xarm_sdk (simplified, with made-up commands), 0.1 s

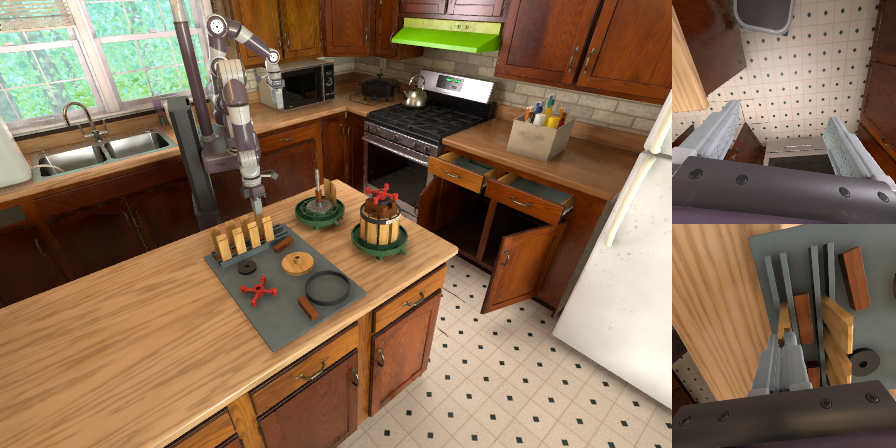R 44 -447 1051, 0 0 -100, 27 -96 0, 5. L 319 186 1272, 0 -1 -100, 1 100 -1, 94. Base. Camera -99 -1649 1777, 30 77 -57, 92 -38 -3
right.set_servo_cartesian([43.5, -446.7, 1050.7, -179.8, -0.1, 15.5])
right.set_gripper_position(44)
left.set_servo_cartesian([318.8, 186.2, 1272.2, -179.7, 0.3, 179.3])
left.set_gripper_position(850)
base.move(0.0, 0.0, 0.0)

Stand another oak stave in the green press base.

right.set_servo_cartesian([43.7, -446.9, 1063.8, -179.8, -0.1, 15.5])
right.set_gripper_position(0)
left.set_servo_cartesian([318.9, 186.0, 1272.2, -179.6, 0.3, 179.3])
